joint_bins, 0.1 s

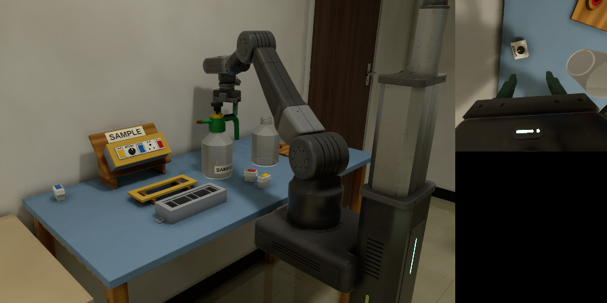R joints 18 60 37 0 84 -128, 704 -281 157, -1 0 -100, -94 -34 0, 62. Torso joints 435. Base. Camera -470 839 548, 68 -66 -32, -69 -72 1

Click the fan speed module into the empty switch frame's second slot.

129 139 114 128 130 122 145 128 128 128 128
